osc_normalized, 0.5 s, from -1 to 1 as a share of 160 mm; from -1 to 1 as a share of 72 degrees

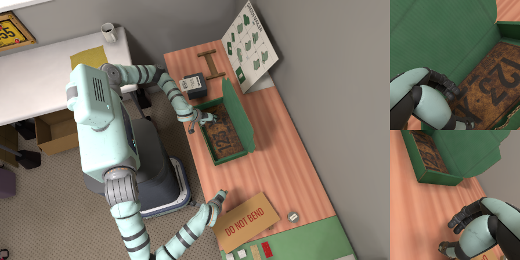R 357 -321 965, 2 2 -100, 82 57 2, 24, tips 13 21 104, 18 58 105, 3 58 105. L 422 54 959, 6 0 -100, -100 -2 -6, 41, tips 13 -12 105, 18 -66 105, 3 -66 105. Base. Camera 263 -482 2202, 6 39 -92, 96 -27 -5

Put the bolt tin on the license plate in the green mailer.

[0.001, -0.003, 0.000, 0.000, 0.000, 0.000, 0.41, 0.000, 0.000, 0.000, 0.000, 0.000, 0.000, 0.000, 0.000, 0.000, 0.002, 0.098, 0.067, -0.039, -0.082, -0.011, -0.04, 0.000, 0.000, 0.000, 0.000, 0.000, 0.000, 0.000, 0.000, 0.000, 0.000, 0.000, 0.000]
